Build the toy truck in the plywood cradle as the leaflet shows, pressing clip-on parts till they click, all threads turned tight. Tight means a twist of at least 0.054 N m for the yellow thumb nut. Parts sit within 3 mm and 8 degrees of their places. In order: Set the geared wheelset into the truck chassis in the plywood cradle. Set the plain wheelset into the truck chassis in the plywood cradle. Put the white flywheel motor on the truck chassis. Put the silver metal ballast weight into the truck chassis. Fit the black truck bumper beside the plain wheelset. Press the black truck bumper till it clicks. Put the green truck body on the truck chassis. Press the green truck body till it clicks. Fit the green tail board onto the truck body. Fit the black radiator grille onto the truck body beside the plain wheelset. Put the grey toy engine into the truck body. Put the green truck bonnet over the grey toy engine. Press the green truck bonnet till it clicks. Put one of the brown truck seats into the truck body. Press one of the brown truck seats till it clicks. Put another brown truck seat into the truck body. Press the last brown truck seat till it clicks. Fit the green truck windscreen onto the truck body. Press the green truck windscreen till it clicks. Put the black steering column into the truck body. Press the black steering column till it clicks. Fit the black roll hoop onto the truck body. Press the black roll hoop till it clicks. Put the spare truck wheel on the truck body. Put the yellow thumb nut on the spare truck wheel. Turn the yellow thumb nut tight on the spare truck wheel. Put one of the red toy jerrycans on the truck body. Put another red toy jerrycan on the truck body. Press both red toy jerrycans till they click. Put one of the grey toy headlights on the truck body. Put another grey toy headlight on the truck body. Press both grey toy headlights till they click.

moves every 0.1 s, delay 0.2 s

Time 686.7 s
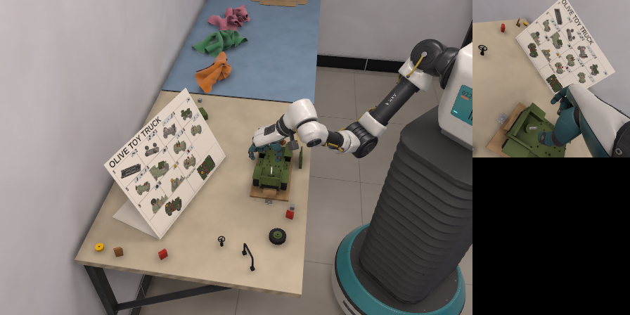C545 R520737494504599512401502515042t515507624i515585625m506544574r490540566l478539559e602736510

R481497547503492500500t500499500i500503500m500500501r500500501
R480497547503492501500i500503500
R481498547503492501500
R482501546503492501500t500499500
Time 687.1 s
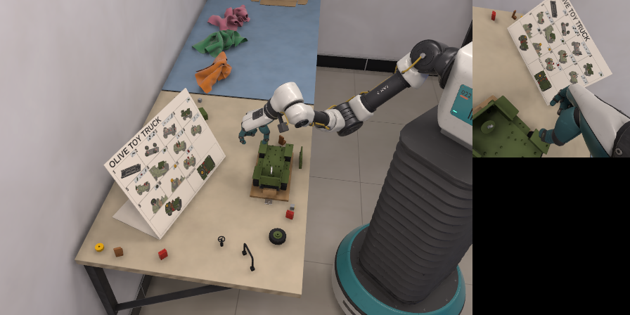C545 R513737514502599516400502504037t515511624i515582625m506544574r490540566l478539559e596733534

R484504540502493501500
R490511526501495501500
R496516511
R501513501
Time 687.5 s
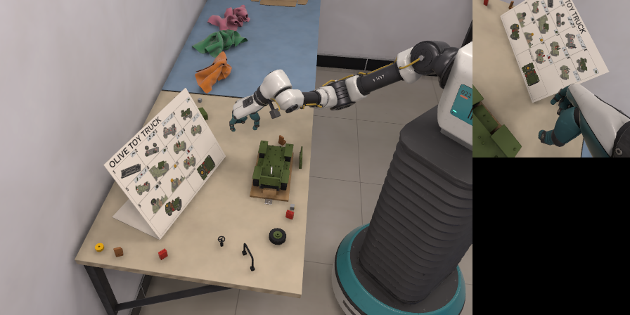C545 R505739532500598520400501493040t515509624i515584625m506544575r490540566l478539559e594724557

hold
R501499499
hold
hold
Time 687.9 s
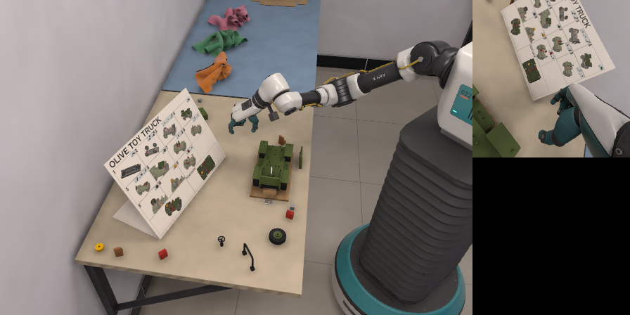C545 R505743533499598520400501492040t515509624i515584625m506544575r490540567l478539559e596724561

B500497500
B500487497
B500476493
B500469490
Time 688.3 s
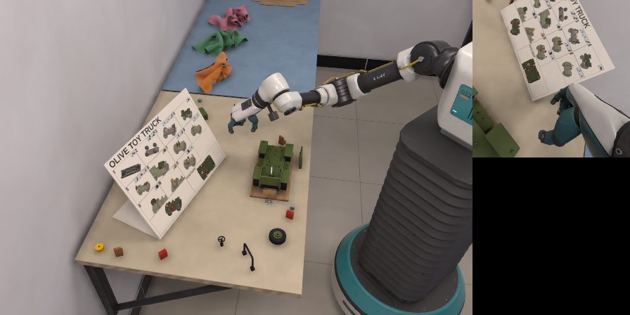C545 R505743534499598520400501492040t515509624i515584625m506544575r490540567l478539559e596724561

B500471491
B500479494
R505495495501500500500 B501489497
R505494494 B506490498
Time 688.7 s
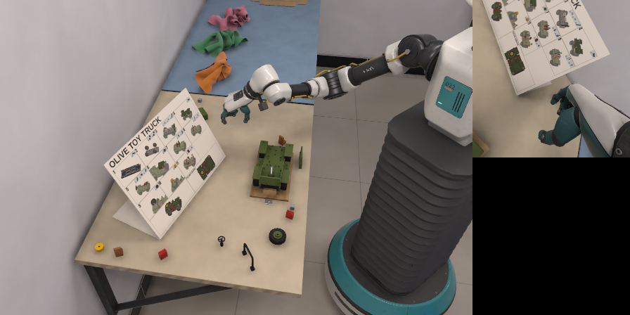C545 R497744550500598520400501495040t515509624i515584625m506544575r490540567l478539559e590724574

B513481498
B521468497
B527457495
B532450494
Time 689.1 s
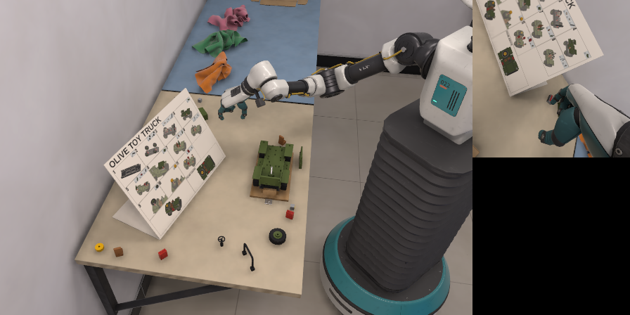C545 R492742553500598521400500495040t515509624i515584625m506544575r490540567l478539559e582724578

B533448494
B530452495
B526458495
B519470496
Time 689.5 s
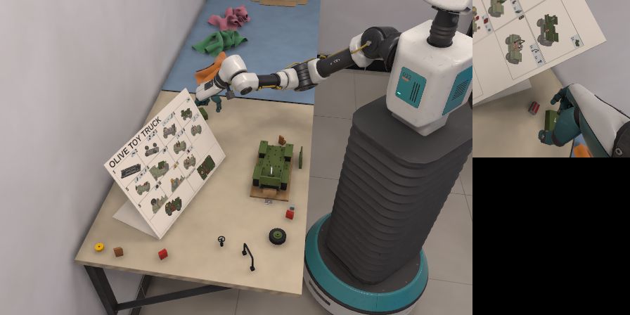C545 R470744566501598520400502497040t515509624i515584625m506544575r490540567l478539559e566724587

B512482498
hold
hold
hold
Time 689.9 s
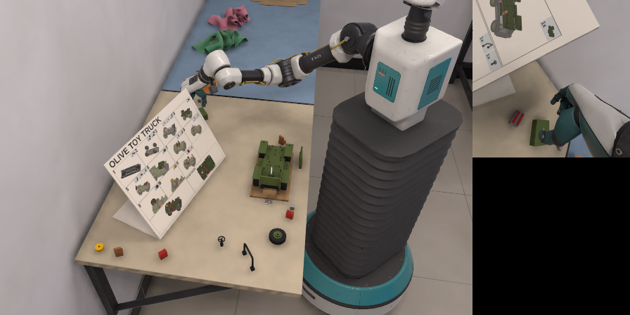C545 R459744573501598520400501498040t515509624i515584625m506544575r490540567l478539559e552724595

hold
hold
hold
hold
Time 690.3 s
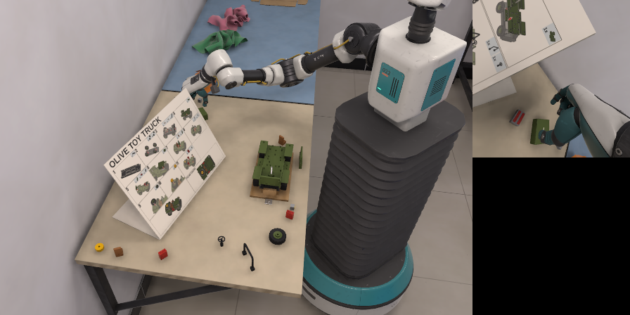C545 R460743572501598521400501498040t515509624i515584625m506544575r490540567l478539559e552724594

hold
hold
hold
R497501509501498500500
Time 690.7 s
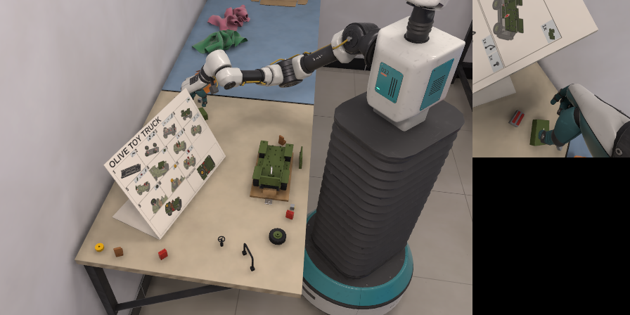C545 R459743572501598520400501498040t515509624i515584625m506544575r490540567l478539559e552724594

R492504520501496500500
R488507533502494501500
R485509541502493501500
R483511546503492501500
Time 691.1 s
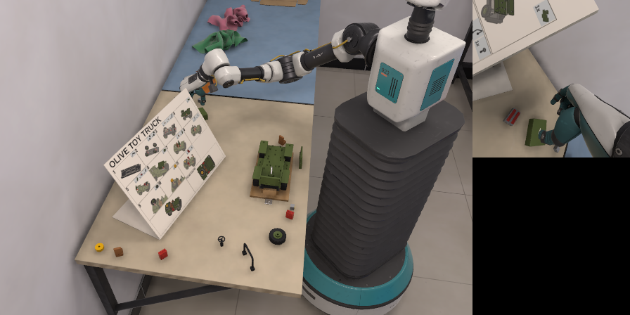C545 R457745577500598522400501494040t515509624i515584625m506544575r490540567l478539559e552722598

R481511546503492501500
R481511546503492502500
R481511547503492502500
R482511547503492502500
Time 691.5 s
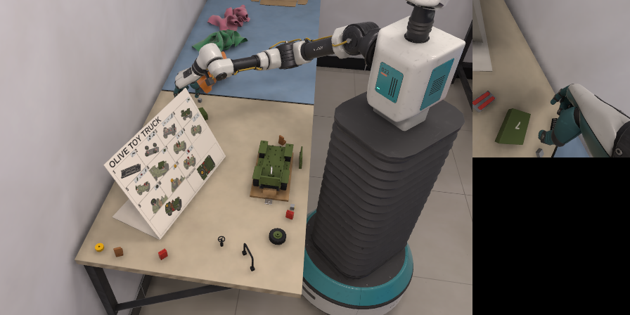C545 R449751599496597526402501482040t515509624i515584625m506544575r490540567l478539559e553712609

R484510543503492502500
R487508535502493502500
R491506526502495501500
R496502513
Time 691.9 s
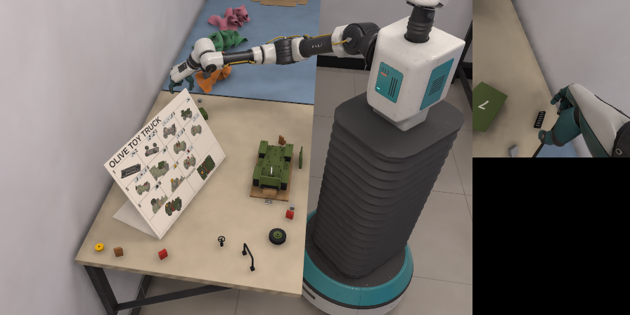C545 R443755615492596528404500472040t515509624i515584625m506544575r490540567l478539559e550709609

hold
hold
hold
hold
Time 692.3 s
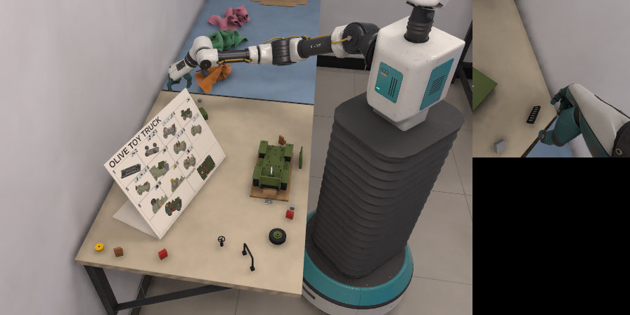C545 R441757620491595529405500470040t515509624i515584625m506544575r490540567l478539559e548709606

hold
R501505499500499501500
R500513498
R500519497500498500500
R500519497
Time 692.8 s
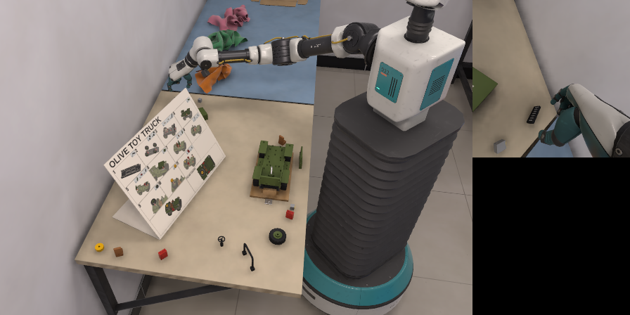C545 R440757620490595529405500469040t515509624i515584625m506544575r490540567l478539559e548709606

R500516498
R501512499
R502506499
hold
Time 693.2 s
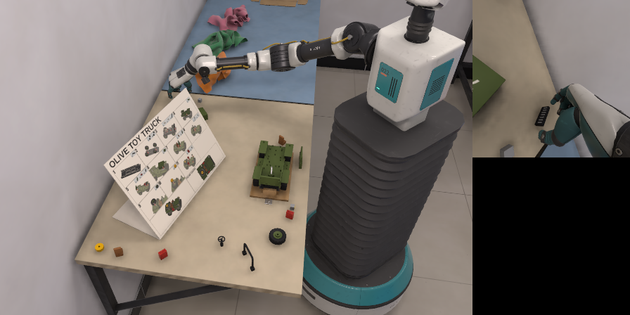C545 R439766619490595529405500467040t515509624i515584625m506544575r490540567l478539559e545713600

hold
Rt500505500i500495500
hold
Ri500495500
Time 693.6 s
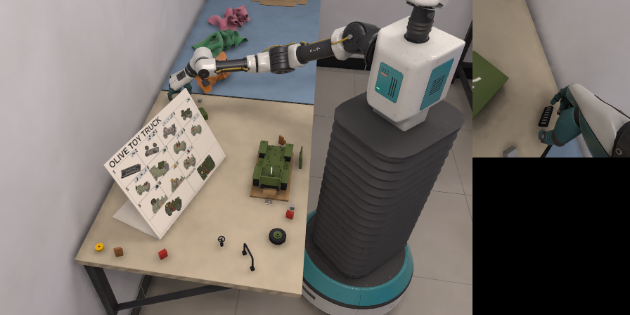C545 R440768619490595529405500467040t515509624i515584625m506544575r490540567l478539559e545713600

Rt500503500i500495500
Rt500503500i500495500
Rt500504500i500495500
Rt500504500i500495500
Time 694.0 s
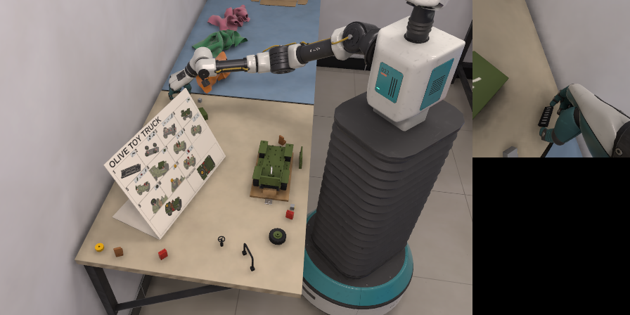C545 R440768619490595529405500467030t515515624i515576625m506544575r490540567l478539559e545713600

Rt501500500i500499500
Rt501505499i501494499m500500499r500500499
Rt501511498i501489498m500500497r500500497l501501498
R502496499t500515497i501486497
R502486499t500514498m500500497r500500497l501501497
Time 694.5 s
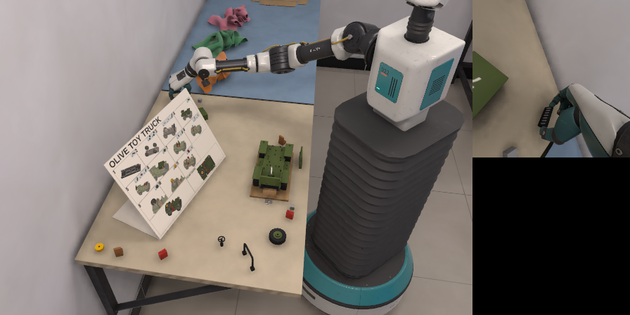C545 R440768619490595529405500467027t515516624i516574625m506544574r490540566l478539559e545713600

R502476500t501515498i502485497m500500497r500500497
R502470500i502485497m500500497r500500497l500500498
R503472500m500500497r500500497l500500498
R502480500
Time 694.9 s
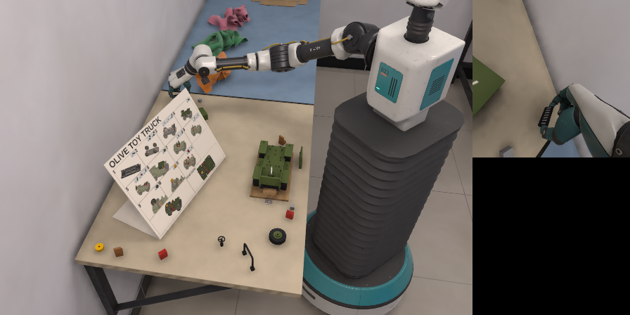C545 R439764619490595529405500468026t515518624i515573625m506544570r490540562l479540556e546712602

Rm500500497r500501497l500501498
hold
R502498499m500500497r500501498l500501498
hold
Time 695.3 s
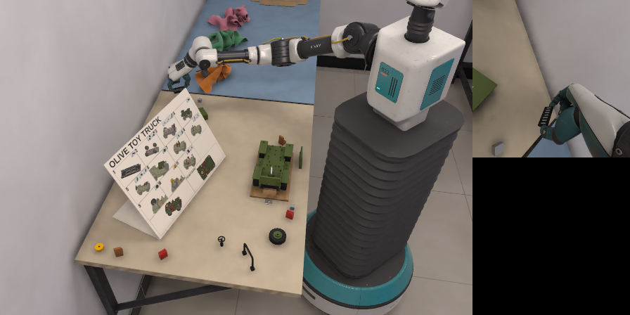C545 R440756620490595529405500468026t515518624i515574625m506544567r490540559l479540554e547709605

Rm500501498r500501498l500501498
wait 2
Rm500501499r499502499
R503497500
hold
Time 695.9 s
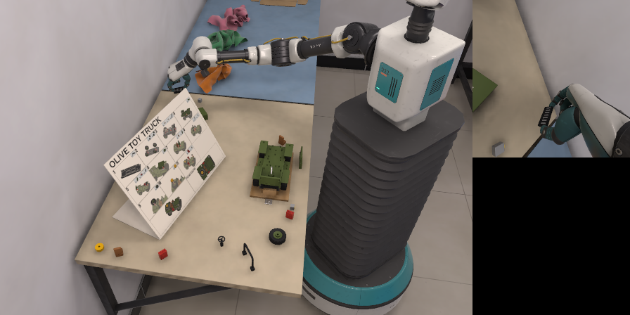C545 R440757619490595529405500467026t515518624i515574625m506545563r490542556l478542551e547709605

hold
hold
B497502500
B490508500
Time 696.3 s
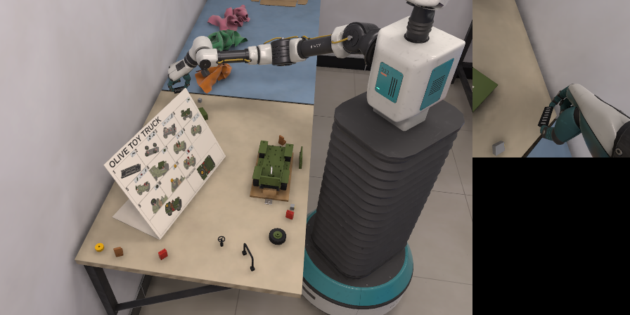C545 R440756620490595529405500468027t515518624i515574625m506546563r490543556l478542551e547709606

B479516500
B468524500
B458531501
R506495501500500501500 B452535501
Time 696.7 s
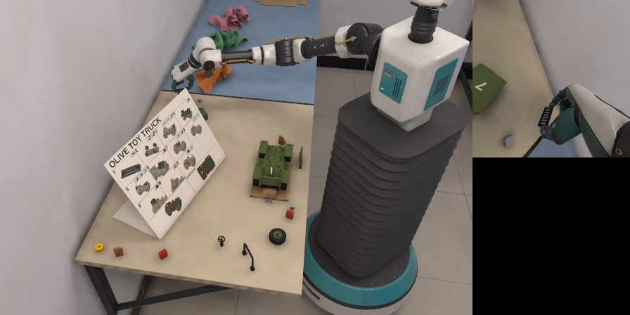C545 R446757619491595529405501467027t515518624i515574625m506546563r490543556l478542551e553709606

B450537501
B450538500
B453535500
B458531500
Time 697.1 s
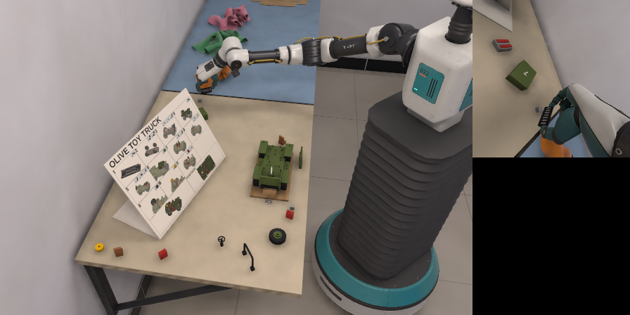C545 R472756617490595529406500467027t515518624i515574625m506546563r490543556l478542551e576709604

R500499499 B467525501
B478517500
B489508500
hold
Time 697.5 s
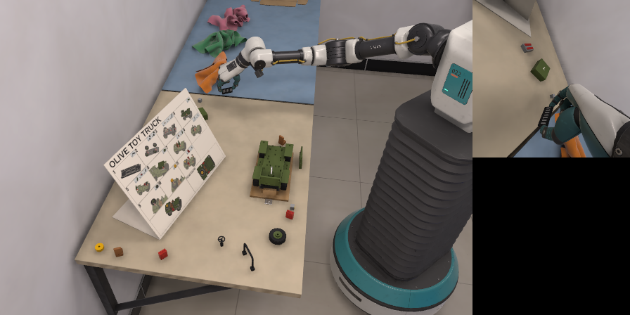C545 R494756615489595529406499467027t515518624i515574625m506546563r490543556l478542551e600709601

hold
hold
hold
hold
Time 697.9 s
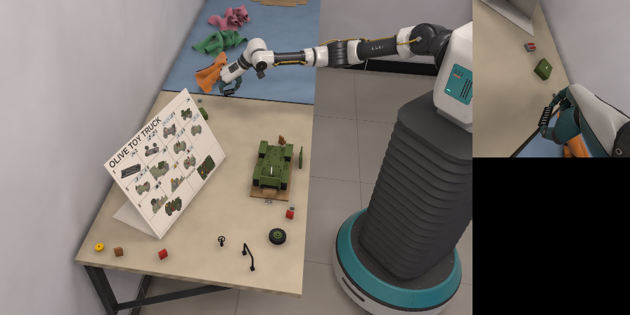C545 R493757615490595529406500467027t515518624i515574625m506546563r490543556l478542551e600709601

hold
hold
hold
R502486499
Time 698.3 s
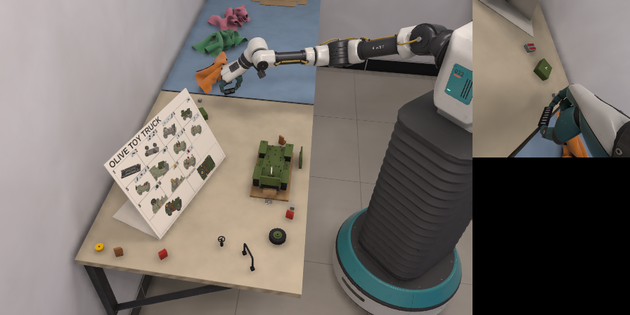C545 R494756615490595529406500467027t515518624i515574625m506546563r490543556l478542551e601709601

R502472499
R504455496
R508451489500502500500
R515458475500505500500
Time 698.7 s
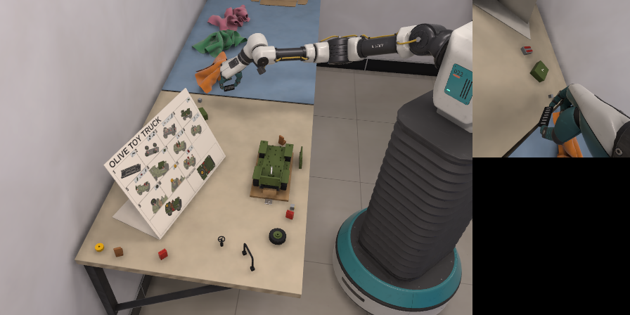C545 R493750615490595529406500467027t515518624i515574625m506546563r490543556l478542551e601707603

R521474460500507500500
R526488450500509500500
R526495448499509500500
R527498447499510499500
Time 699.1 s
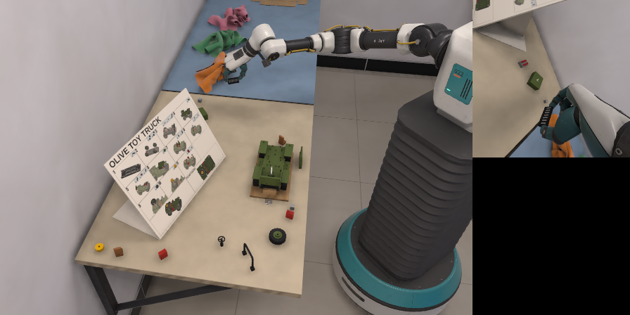C545 R500736600492595530403499476027t515518624i515574625m506546563r490543556l478542551e605701611

R526499447499510499500
R526499446500509500500
R527499445500509500500
R527498446500509499500
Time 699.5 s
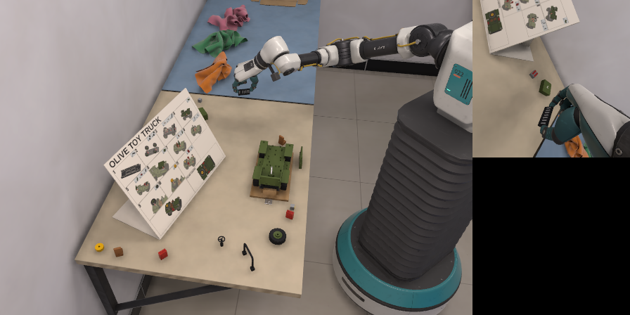C545 R509736582495595530401499487027t515518624i515574625m506546563r490543556l478542551e605710605

R526498446500510499500
R526499446500510499500
R526499446500509499500
R527499445501509499500
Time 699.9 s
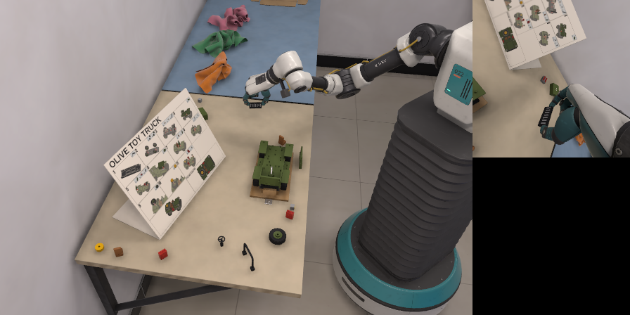C545 R519736560499595530400499501027t515518624i515574625m506546563r490543556l478542551e604729580

R527499446501509500500
R527500446500509500500
R525504450500509500500
R518518465
